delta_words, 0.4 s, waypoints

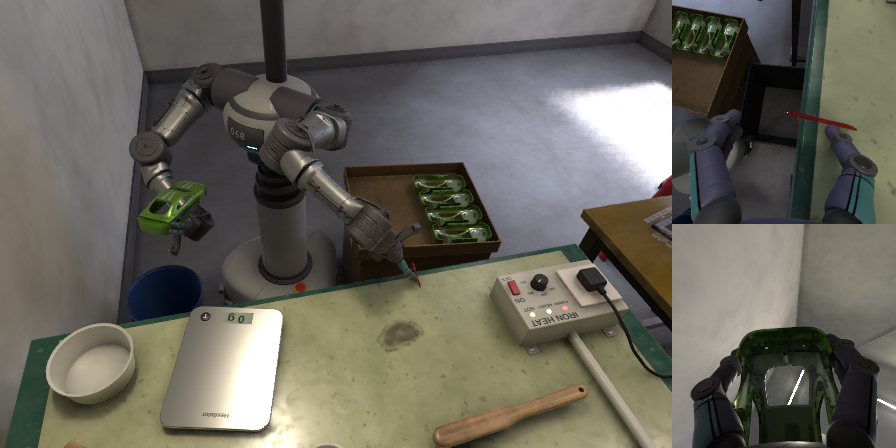R -348 678 675, -21 -69 -69, 96 0 -29, 64, tips 0 -38 96, 8 37 97, -8 38 97. L 163 715 618, 51 82 26, 30 12 -95, 69, tips 0 41 96, 8 -40 97, -8 -40 97. Camera 1491, 2 70 71, 100 -3 0

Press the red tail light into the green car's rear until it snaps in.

R up 1 tipaway 0 close 15t500538492i500473496m500467497 L right 1 tipaway 0 open 1t500500500i500500500m500500500
